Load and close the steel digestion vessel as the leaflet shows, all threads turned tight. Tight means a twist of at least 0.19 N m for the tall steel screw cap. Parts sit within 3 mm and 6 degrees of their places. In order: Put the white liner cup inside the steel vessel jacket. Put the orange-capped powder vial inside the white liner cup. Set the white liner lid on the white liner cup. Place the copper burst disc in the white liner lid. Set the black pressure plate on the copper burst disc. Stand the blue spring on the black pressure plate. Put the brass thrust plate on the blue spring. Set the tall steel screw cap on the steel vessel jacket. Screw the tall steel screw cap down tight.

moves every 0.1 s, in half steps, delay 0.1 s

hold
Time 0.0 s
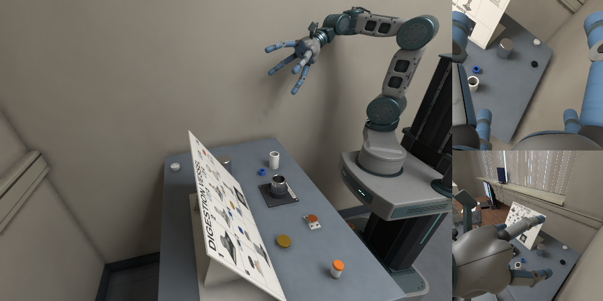C533 R549558462421550465473524593160t500407658i593500658m500593658r407500658e656533455

Ri503500499r497500499
Ri511500495r489500495
Ri518500490r482500490
Ri521500487r479500487
hold
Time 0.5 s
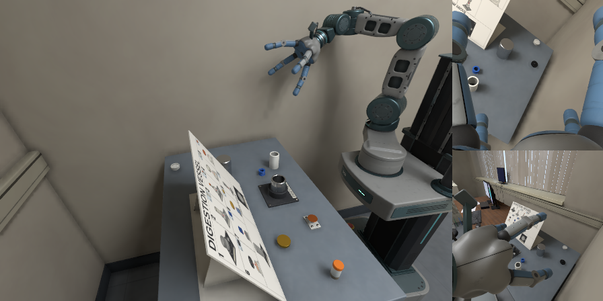C533 R549558462421550465473524593160t500407658i605500652m500593658r395500652e656533455

Ri513500491r487500491
Ri508500494r492500494
Ri507500494r493500494
Rt500501500m500499500
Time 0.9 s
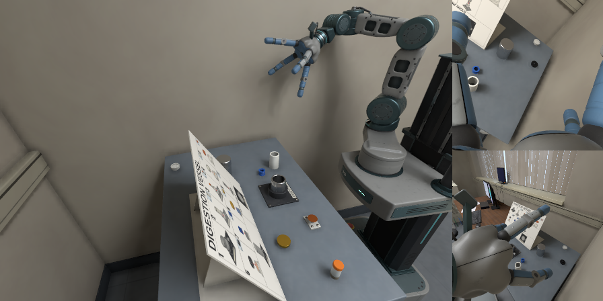C533 R549558462421550465473524593160t500407658i621500641m500593658r379500641e656533455

R499502496502500496500t500512500i503500497m500488500r497500497
R496504487506498492500
R494512476509498486500t500511500i501500499m500489500r499500499
R493524466512498484500t500510499m500490499
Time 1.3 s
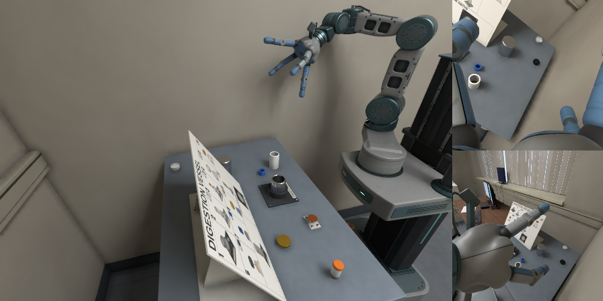C533 R549559460423554466474522594146t500418658i624500638m500583658r376500638e655533455

R494542457512496484500t500511500m500489500
R492558453512496481500t500511500m500489500
R492572453514498479500t500512500m500489500
R492582453515498478500t500511500m500489500
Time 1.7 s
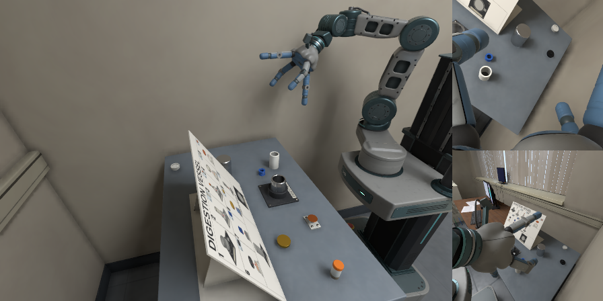C533 R547571450433568470474516595119t500432658i624500638m500570658r376500638e656534455

R494588454515496478500t500511500m500489500
R494592457515496478500t500512500m500489500
R493594463515498478500t500512500m500489500
R493594466515498478500t500512500m500488500
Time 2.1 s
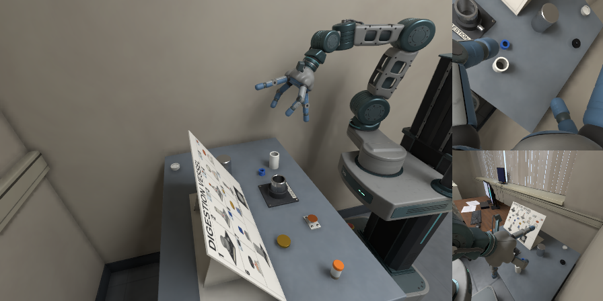C533 R546592441446581477474510596092t500446658i624500638m500557658r376500638e652535460

R494590470517496480500t500512500m500488500
R494586476515496481500t500512500m500488500
R497574481514498482500t500506500m500487500
R496562487514498482500t500505500m500494500
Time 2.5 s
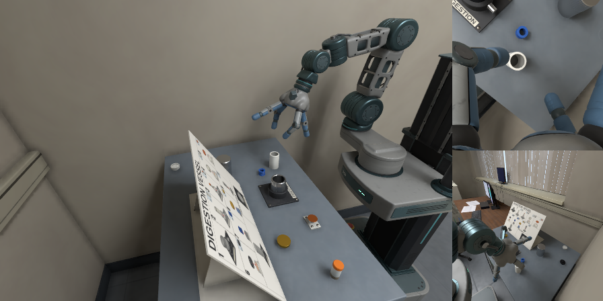C533 R545610436460590484472504596065t500460658i624500638m500544658r376500638e640534463

R499546493512498484500m500494500
R497530497509498486500t500506499i499500501m500494498r501500501
R499514499506500489500t500511497i496500504m500485495r505500504
Rt500500499i500500499m500499500r500500499
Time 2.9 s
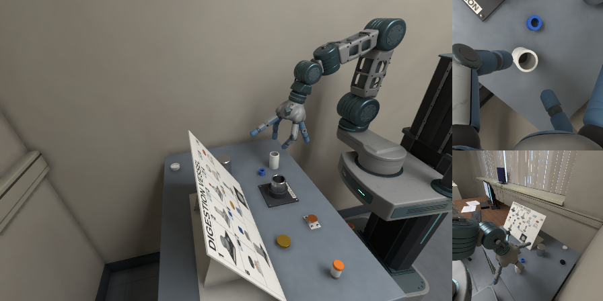C533 R545618435470595491471500596050t500466657i623500639m500535656r377500639e631534461

R500500500t500497501i501500499r499500499
R501500501
hold
R494510497t500499500
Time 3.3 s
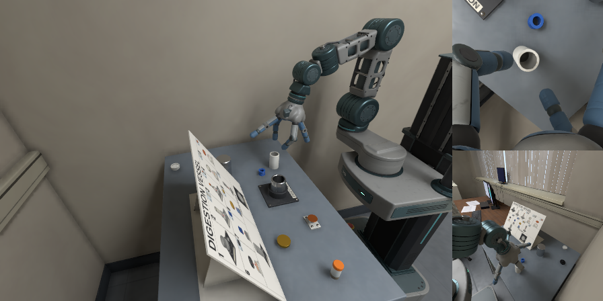C533 R545618435470595491471500596055t500463658i624500638m500537658r376500638e630534461

R489524494
R482536492
R481540491
R485536492
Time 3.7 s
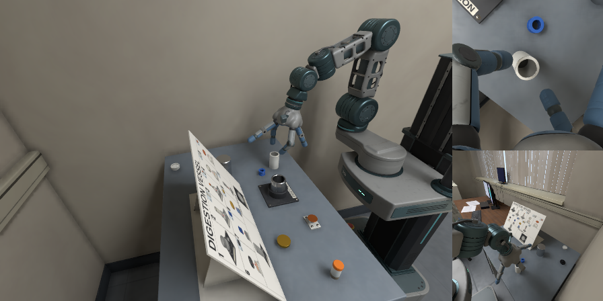C533 R542623434470595491471500596056t500463657i624500638m500537658r376500638e626533460

R490528495
R496520498
R497514500
hold
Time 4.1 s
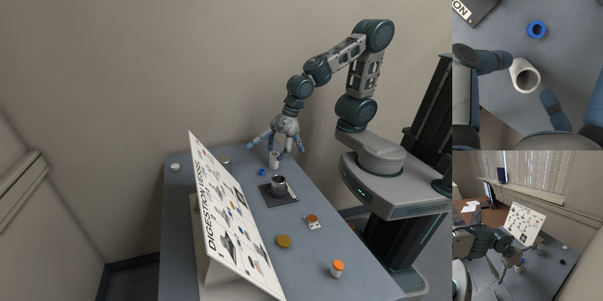C533 R540629433470595491471500596056t500463657i624500638m500537658r376500638e621533458

R500502500
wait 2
R503502500t500505500m500495500
R504504502
R503504503t500505500m500494500
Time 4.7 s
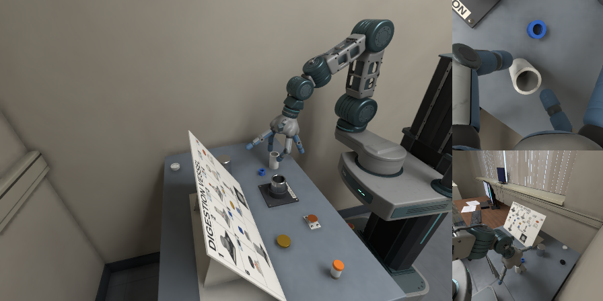C533 R541630433470595491471500596055t500463657i624500638m500537658r376500638e621533458

Rt500505500m500494500
Rt500505500m500495500
Rt500505500m500495500
Rt500505500m500494500
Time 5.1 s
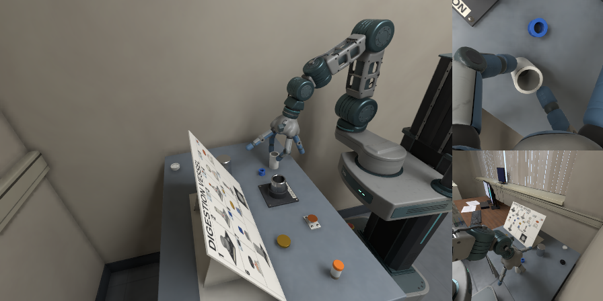C533 R541630433470595491471500596041t500470657i624500638m500530658r376500638e621533458

Rt500505500m500494500
Rt500501500m500499500
Rt500504498i498500501m500494497r502500502
Rt500507496i495500505m500488494r507500506
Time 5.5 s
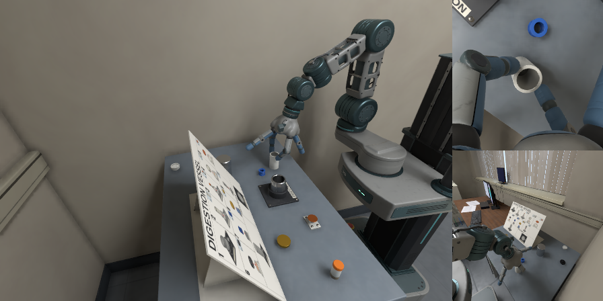C533 R541630433470595491471500596034t500473658i624500638m500527658r376500638e621533458

Rt500510495i493500506m500483492
Ri493500505m500484493r507500506
Ri493500505r507500505
Ri493500505r507500505
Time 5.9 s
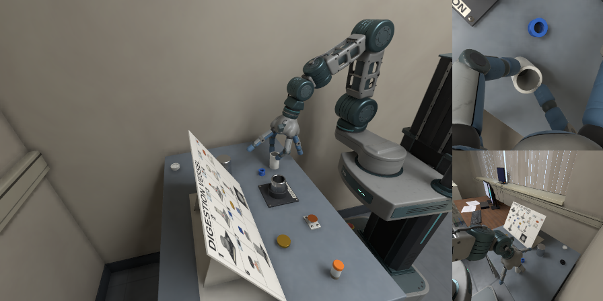C533 R541630433470595491471500596032t500475657i616500645m500526657r384500645e621533458

R500498500500498500500i493500505r507500505
R500488500500496500500i493500505r507500505
R499478499500492500500i493500505r507500505
R499460493500490500500i493500504r507500504
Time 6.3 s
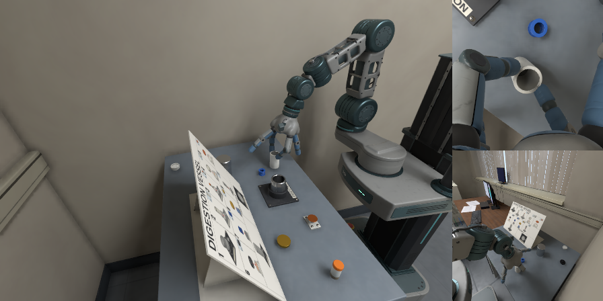C533 R541628433470595490468500595032t500475657i608500650m500526657r392500651e622533458

R498446483500488500500i493500504r504500502
R495434462500486500500
R494430440500486500500i494500503r503500502
R494440419500484500500r504500502
